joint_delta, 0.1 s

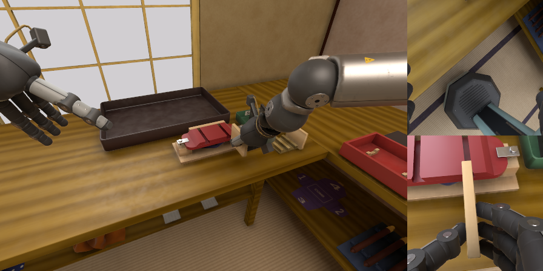R joints -39 127 51 128 -63 -13 -116, 572 -266 108, 64 -1 -77, 7 -99 7, 4, tips 0 -14 144, 23 8 147, 0 8 146, -23 8 146. L joints 152 43 -116 106 -60 53 -134, 472 117 289, 9 -45 -89, -58 -75 32, 126, tips 0 76 145, 23 -74 147, 0 -74 147, -23 -74 147. Torso joints 578. Base. Camera 139 -24 471, 79 -21 -58, -26 -97 0

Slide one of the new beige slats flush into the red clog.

R480589528502489501595496t500521490i500488495m500488495r500489495 L501499500498499502500500 T499 B500500500
